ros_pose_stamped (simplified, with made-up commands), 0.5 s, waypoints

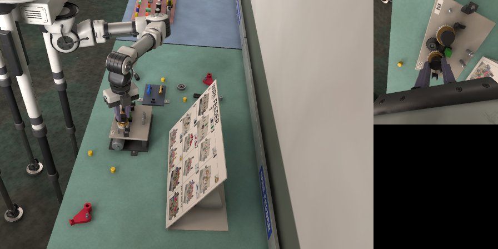R 501 -273 109, 0 -1 -100, 82 57 0, 25. Base. Camera 712 -1241 1016, 1 72 -69, 100 4 7
pose: {position: {x: 0.5006, y: -0.2725, z: 0.1095}, orientation: {x: 0.463, y: 0.886, z: -0.003, w: 0.004}}
gripper: {position: 0.0246}
base: {forward: 0.0000, left: 0.0000, turn_left: 0.000}

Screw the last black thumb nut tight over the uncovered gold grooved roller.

pose: {position: {x: 0.5008, y: -0.2720, z: 0.1076}, orientation: {x: 0.741, y: 0.671, z: 0.005, w: 0.004}}
gripper: {position: 0.0187}
base: {forward: 0.0001, left: -0.0001, turn_left: 0.000}
